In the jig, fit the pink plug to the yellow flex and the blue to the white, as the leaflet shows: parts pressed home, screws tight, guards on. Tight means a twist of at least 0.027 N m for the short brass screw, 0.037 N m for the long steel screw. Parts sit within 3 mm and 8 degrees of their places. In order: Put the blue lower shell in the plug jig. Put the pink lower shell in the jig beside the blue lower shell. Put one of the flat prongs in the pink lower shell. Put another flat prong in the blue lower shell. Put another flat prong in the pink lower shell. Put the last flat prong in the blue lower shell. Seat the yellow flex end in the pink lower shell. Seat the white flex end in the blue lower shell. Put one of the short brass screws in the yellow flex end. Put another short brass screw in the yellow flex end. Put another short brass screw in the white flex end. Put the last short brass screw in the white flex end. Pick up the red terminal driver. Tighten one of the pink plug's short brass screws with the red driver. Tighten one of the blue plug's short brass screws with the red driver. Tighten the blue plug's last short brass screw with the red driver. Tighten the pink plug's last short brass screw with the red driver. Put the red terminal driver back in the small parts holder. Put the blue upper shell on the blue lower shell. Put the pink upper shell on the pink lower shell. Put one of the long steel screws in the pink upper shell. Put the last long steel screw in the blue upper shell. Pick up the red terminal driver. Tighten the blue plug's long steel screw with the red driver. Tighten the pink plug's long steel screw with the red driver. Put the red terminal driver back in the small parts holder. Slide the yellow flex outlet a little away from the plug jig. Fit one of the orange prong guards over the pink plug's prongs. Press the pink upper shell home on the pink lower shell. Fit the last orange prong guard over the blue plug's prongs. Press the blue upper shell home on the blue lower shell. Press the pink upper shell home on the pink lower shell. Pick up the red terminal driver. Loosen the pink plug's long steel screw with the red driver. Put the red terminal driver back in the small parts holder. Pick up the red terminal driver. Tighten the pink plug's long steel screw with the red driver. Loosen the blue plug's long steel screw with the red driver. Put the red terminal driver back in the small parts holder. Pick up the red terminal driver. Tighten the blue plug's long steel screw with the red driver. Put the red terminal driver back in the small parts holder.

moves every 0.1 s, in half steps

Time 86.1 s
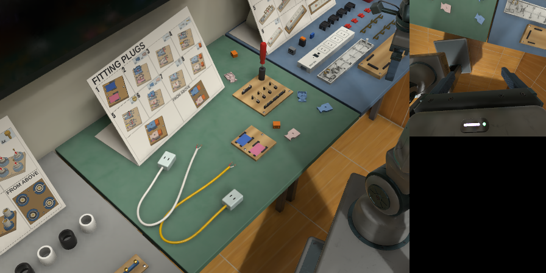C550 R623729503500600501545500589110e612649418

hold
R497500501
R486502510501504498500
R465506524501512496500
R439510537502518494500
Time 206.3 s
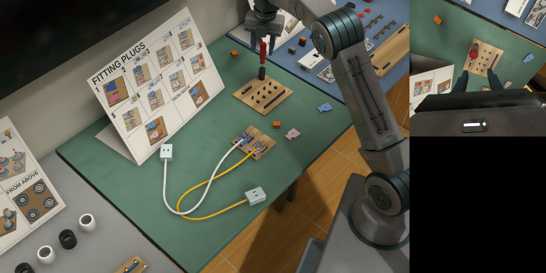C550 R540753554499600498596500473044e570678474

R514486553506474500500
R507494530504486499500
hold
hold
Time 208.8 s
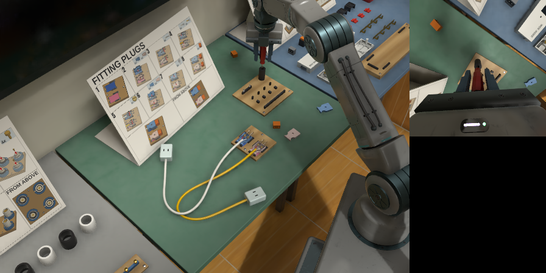C550 R542771562502600499599498486032e569688482

hold
R500498500500500500494
hold
R500500500500500500494
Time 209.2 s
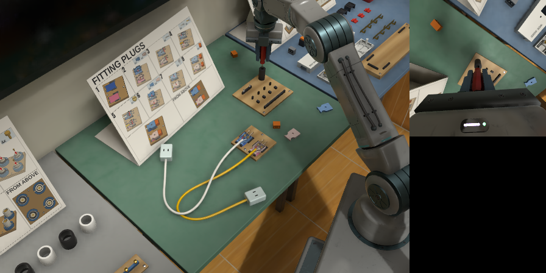C550 R542771562502600499599498486021e569688482

hold
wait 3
R500494500
R500484500
R500468500
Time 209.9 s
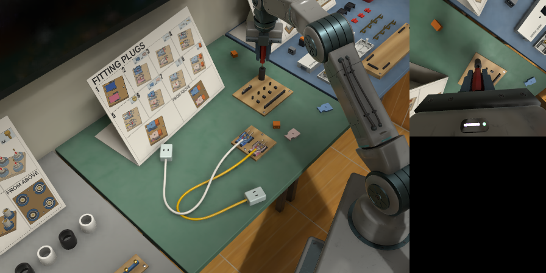C550 R542770562502600499599498486020e569688482

R500454500
R501440498
R501438496500498500500
R499458483500484500500
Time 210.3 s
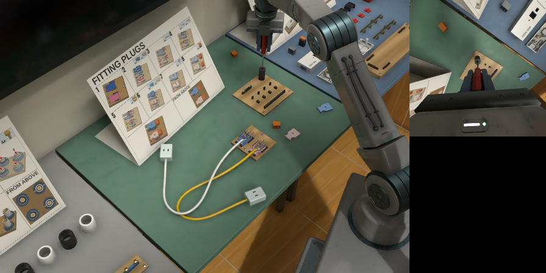C550 R542759561502600500599498486020e570685480

R497482465500466500500
R494500443500444500500
R493504426500426500500
R492508409500410500500
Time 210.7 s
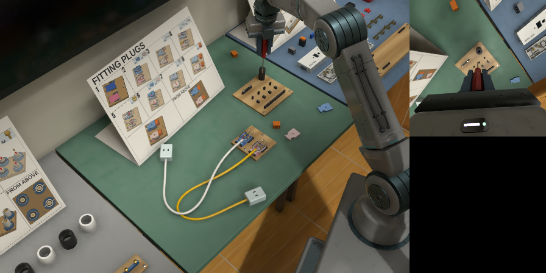C550 R541757553502600500599498515020e573676472

R489510399500400500500
R489510393498394499500
R489510393498392499500
R491510394497394501500
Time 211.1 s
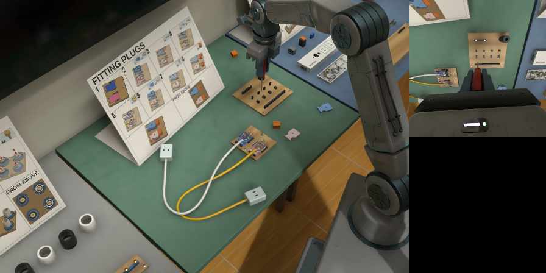C550 R538760530501600501557498582020e579665460

R491510394499394502500
R491510394498394499500
R489510393498394499500
R490510396498396499500
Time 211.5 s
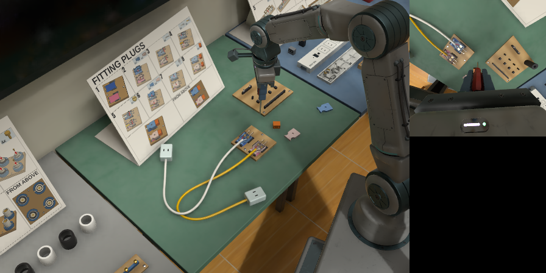C550 R536762508500600501485499599020e585658450

R491512400497400501500
R491514413498414499500
R493516430498430499500
R496518454500452500500
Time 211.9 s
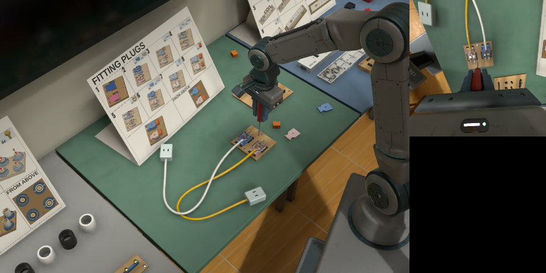C550 R534765490500600501430499572020e588655443

R498518474499472502500
R497512489
hold
R500500500
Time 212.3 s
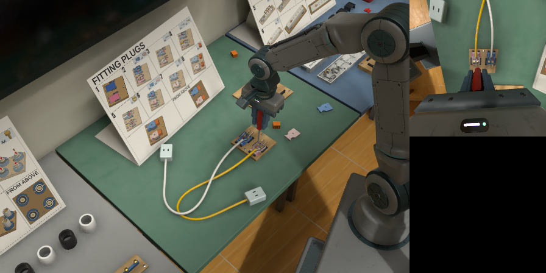C550 R533768486499600500422499562020e588655443

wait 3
R500500500
hold
hold
R499502502501490498500
R499504502501484498500
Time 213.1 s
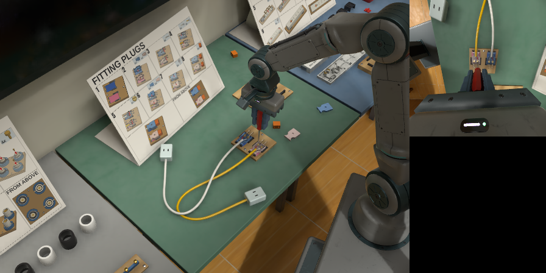C550 R533768487500600501419500559020e588655443

R499504502500488500500
R500504500
R501502496
R502502494
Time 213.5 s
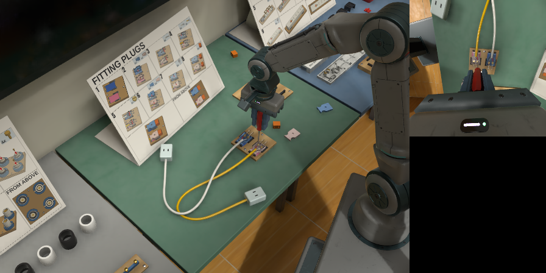C550 R533769486500600501418499557020e588655444

R501502498
R501502504
R499504502498508499500
R500502500500518500500
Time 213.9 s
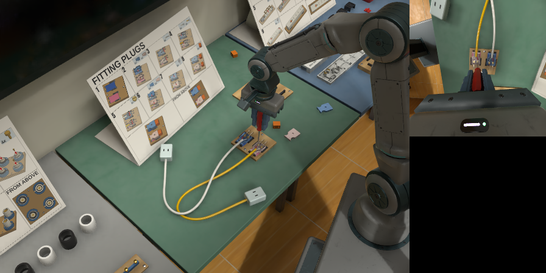C550 R533769487500600500420500560020e587655444

hold
R500502500500506500500
hold
hold
hold
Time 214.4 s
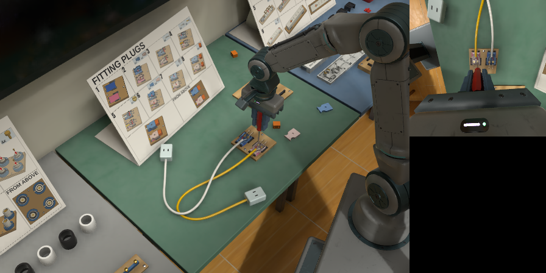C550 R534769487500600500423499563020e587655444

R500502500500548500500
R500502500500594500500
R500502500500618500500
R500502500500620500500
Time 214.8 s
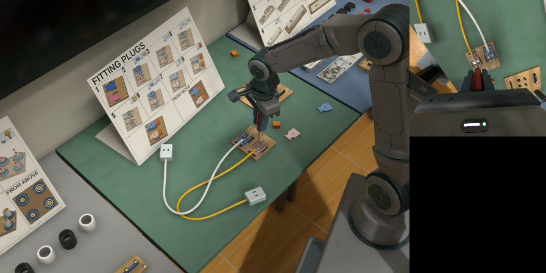C550 R534769487499600501464499593020e586655442

R500502500500622500500
R500502500500622500500
R500502500500622500500
R500502500500620500500
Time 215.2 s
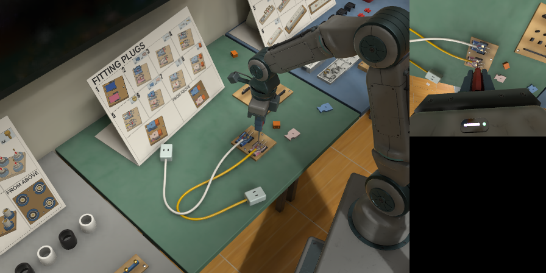C550 R534769487500600501547500588020e584655440

R500502500500620500500
R500502500500620500500
R500502500500622500500e493502496
R500502500500622500500
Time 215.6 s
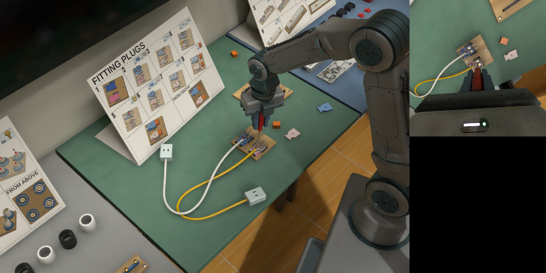C550 R534769487500600501597500523020e582655438

R500502500500620500500
R500502500500620500500
R500502500500620500500
R500502500502612501500
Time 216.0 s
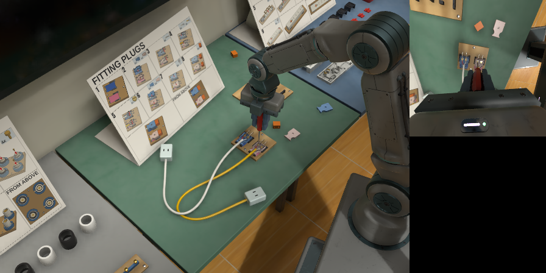C550 R534769487500600500581500442020e580655436

R500498500
R499494502500504500500
R499494502500442500500
R500496500500400500500
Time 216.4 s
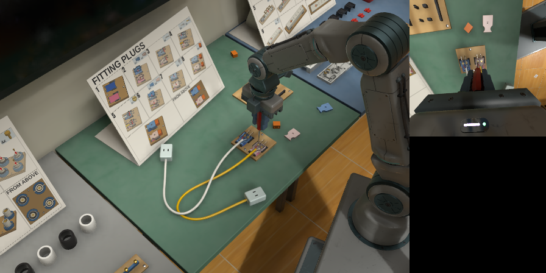C550 R534768487500600501568500427020e580655435

R501498498500378500500
R500498500498374499500
R500500500498374499500
R500500500500374500500
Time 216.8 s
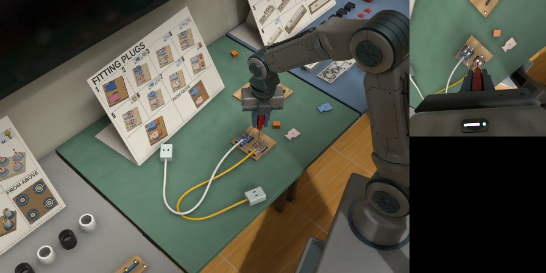C550 R533768487500600500599500514020e582655437

R500500500500374500500
R500498500500374500500
R500500500500374500500
R502500501500374500500
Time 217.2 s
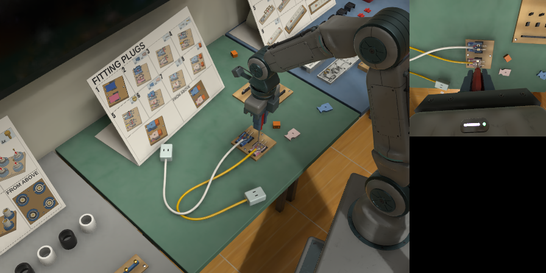C550 R533768487500600501560500580020e584655439

R500500500500374500500
R499500502500374500500
R499502502500374500500
R500502500500382500500
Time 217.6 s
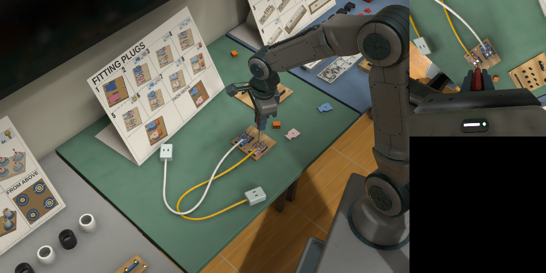C550 R534768487499600501475499597020e586655442

R500504500500424500500
R500504500500468500500
R501504498
R500502494500502500500
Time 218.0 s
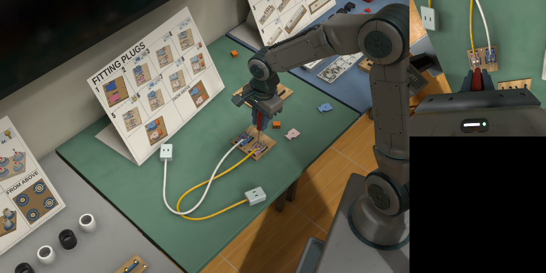C550 R533769487500600500434499576020e587655443

R501504496500512500500
R500504500500518500500
R499504502498514499500
hold
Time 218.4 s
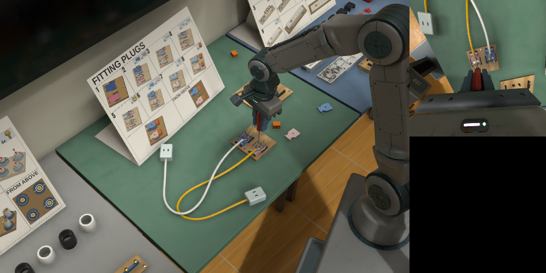C550 R533769487500600501441499581020e586655443

R500502500
hold
R500502500500508500500
R500502500500550500500
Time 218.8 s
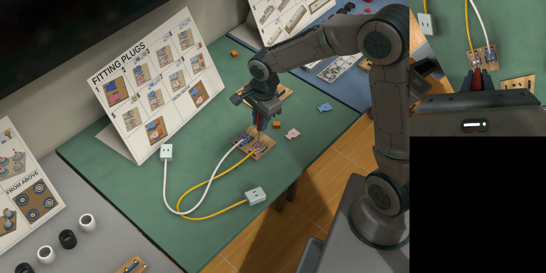C550 R533769487500600500443499582020e586655443

R500502500500596500500
R500502500500622500500
R500502500500628500500
R500502500500628500500
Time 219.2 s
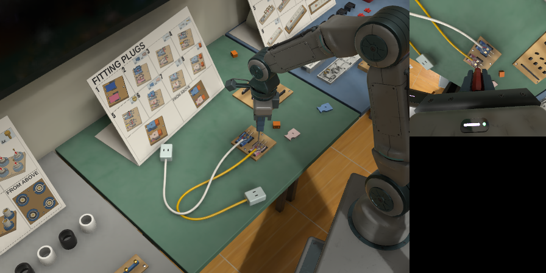C550 R533769487500600501515499599020e584655440

R500502500500628500500
R500502500500628500500
R500502500500628500500
R500502500500628500500
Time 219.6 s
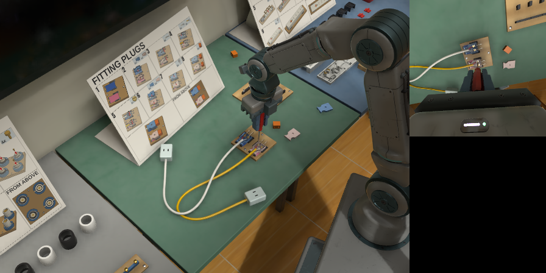C550 R533769487500600501587500550020e582655438

R500502500500628500500
R500502500500628500500e491500495
R500502500500628500500
R500502500500628500500
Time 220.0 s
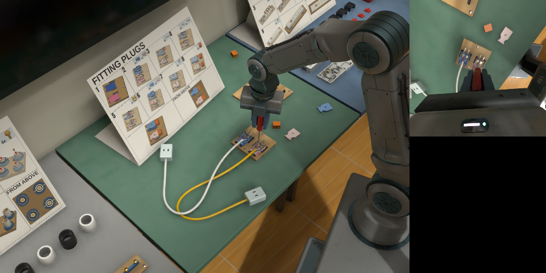C550 R533769487500600501593500463020e580655436

R500502500500618500500
R500498500502568501500
R500494500500508500500
R499492502500444500500
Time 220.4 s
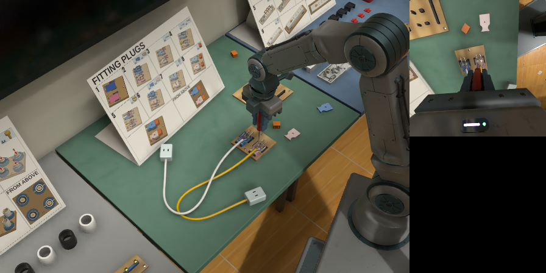C550 R533769487500600501563501422020e579655435

R499496502500400500500
R500498500500378500500
R501500498500374500500
R500500500498374499500
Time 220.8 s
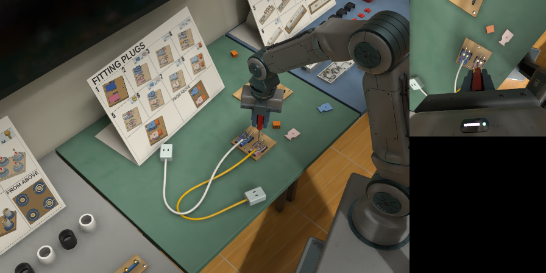C550 R533768487500600501598500481020e581655436

R500500500498374499500
R500500500500374500500
R500500500500374500500
R500498500500374500500
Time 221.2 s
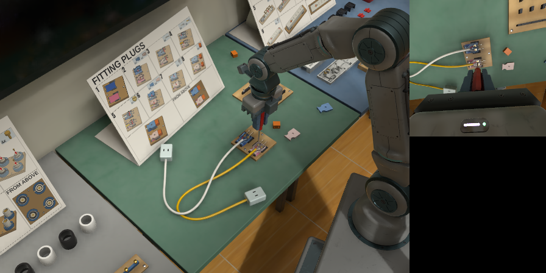C550 R534768487500600501569500573020e583655439

R500500500500374500500
R500500500500374500500
R500500500500372500500
R499500502500372500500
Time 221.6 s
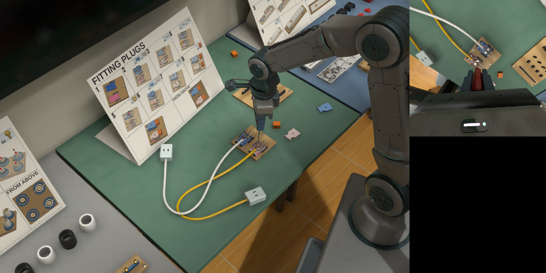C550 R533768487500600501486499599020e585655441

R500502500500382500500
R500504500500424500500
R500504500500470500500
R501504496
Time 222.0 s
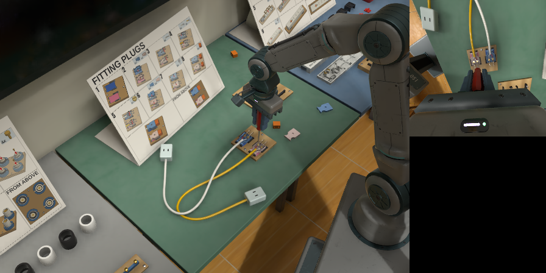C550 R534769487499600500435499576020e586655443

R500502494
R499504496500510500500
R500504500500518500500
R499504502498514499500
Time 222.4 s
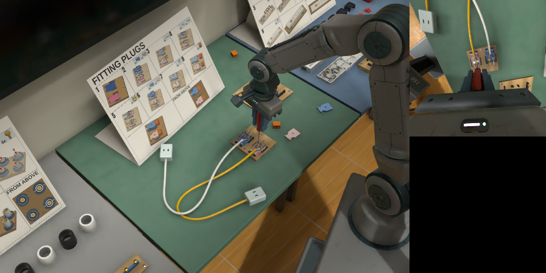C550 R533769486499600501440499580020e586655442

hold
hold
hold
R500502500500550500500
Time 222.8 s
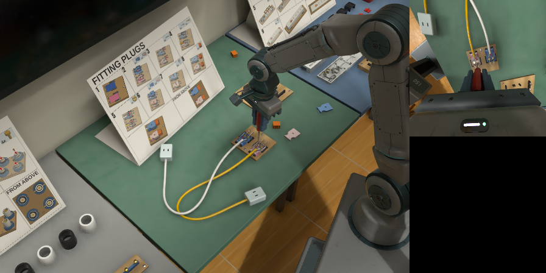C550 R533769487500600500441499581020e586655443

R500502500500600500500
R500502500500626500500
R500502500500628500500
R500502500500628500500
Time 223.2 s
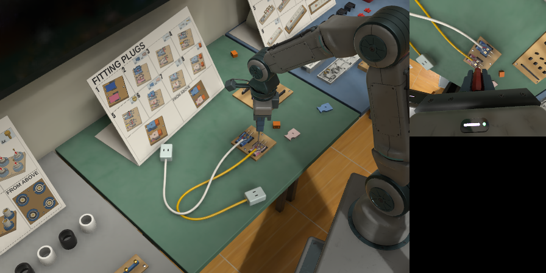C550 R533769487500600501515499599020e584655440

R500502500500628500500
R500502500500628500500
R500502500500628500500
R500502500499628502500
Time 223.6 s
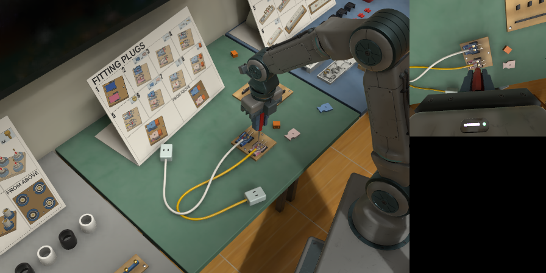C550 R533769487500600501587499550020e581655438

R500502500499628502500
R500502500500628500500
R500502500500628500500e492502493
R500502500502628501500
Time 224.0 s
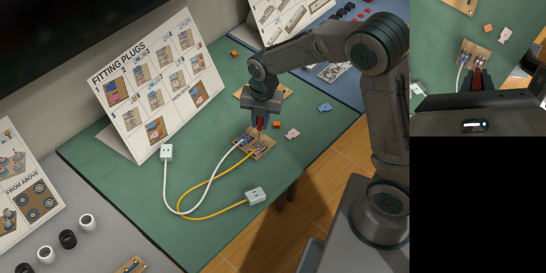C550 R533769487501600501597500474020e579655436

R500502500501618503500
R500498500500568500500
R499494502500506500500
R499494502500442500500
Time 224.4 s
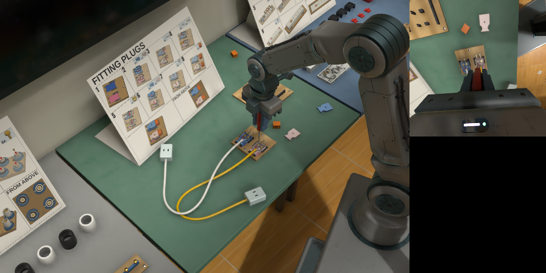C550 R533769487501600501565500424020e578655434

R500494500499400502500
R500498500500378500500
R500500500500374500500
R500500500498374499500
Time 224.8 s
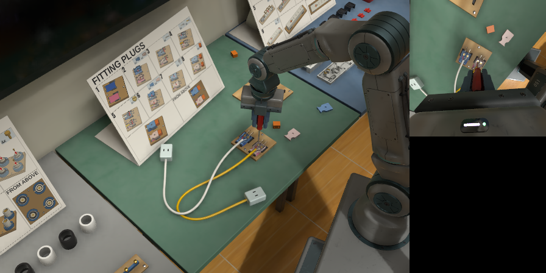C550 R533768487500600501600500492020e581655436

R500498500498374499500
R500498500500374500500
R500500500500374500500
R502500501500374500500
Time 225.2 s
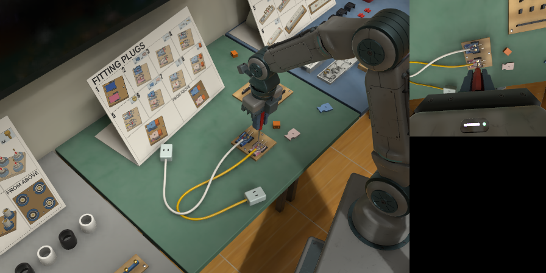C550 R533768487500600501569500573020e583655438

R500500500500374500500
R500500500500374500500
R500500500500374500500
R499502502500374500500
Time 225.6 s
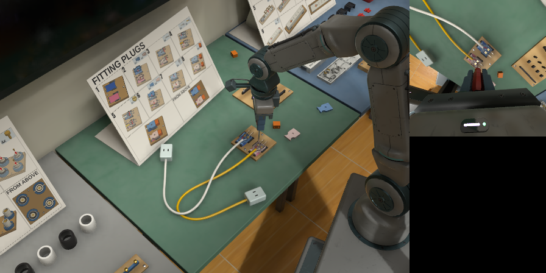C550 R533768487500600500486500599020e585655440

R500502500500382500500
R500504500500424500500
R500504500500468500500
R501504496
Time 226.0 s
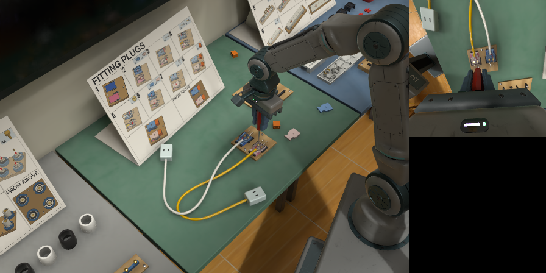C550 R533769487500600500435500576020e586655442

R500502494500502500500
R501504496500510500500
R500504500500518500500
R499504502
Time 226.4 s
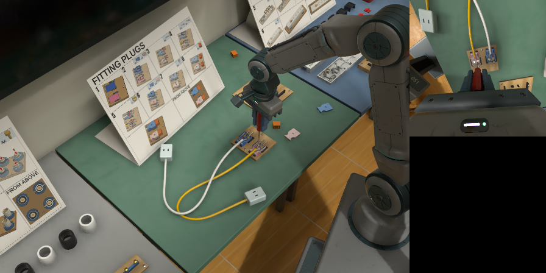C550 R534769486500600501438499578020e586655442

R499502502500506500500
R500502500500502500500
hold
R500502500500508500500
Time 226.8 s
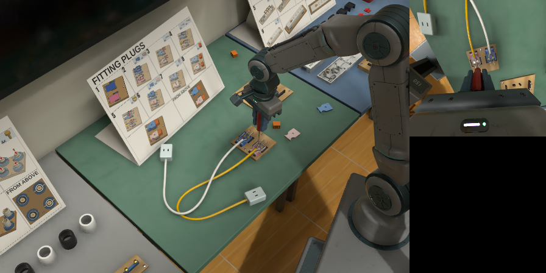C550 R534769487500600501442499581020e586655442

R500502500500550500500
R500502500500596500500
R500502500500622500500
R499502502500626500500
